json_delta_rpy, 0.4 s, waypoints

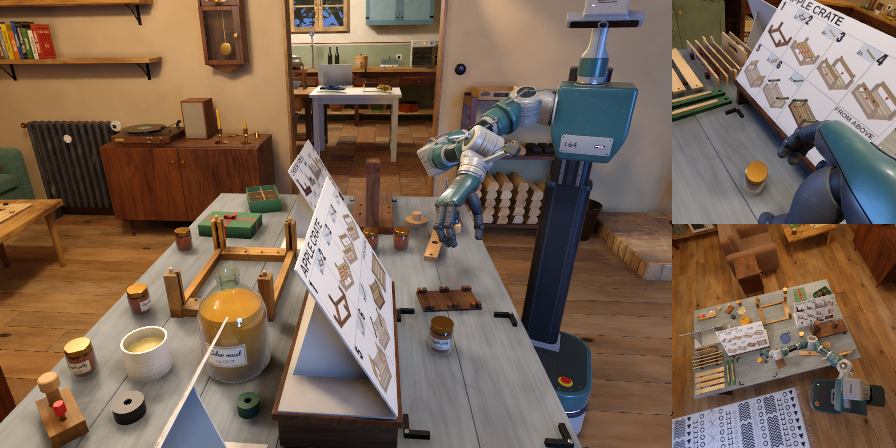R 698 -200 237, 23 29 -93, 81 -59 2, 61, tips 15 9 124, 24 84 125, 6 85 125, -10 40 66, -21 40 59. Base. Camera 1607 -46 656, -82 -42 -40, -45 89 -1

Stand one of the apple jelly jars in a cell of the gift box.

{"arm": {"position": {"x": 91.2, "y": -12.4, "z": -122.0}, "rotation": {"roll": 2.4, "pitch": -0.9, "yaw": -23.9}, "thumb": {"thumb_x": 0.1, "thumb_y": 0.0, "thumb_z": 0.0}, "index": {"index_x": -0.1, "index_y": 0.0, "index_z": 0.0}, "middle": {"middle_x": 0.0, "middle_y": 0.2, "middle_z": 0.0}, "ring": {"ring_x": -0.1, "ring_y": 0.0, "ring_z": -0.4}, "little": {"little_x": -0.5, "little_y": 0.0, "little_z": -0.7}}, "base": {"forward": -0.1, "left": 0.0, "turn_left": 0.0}}
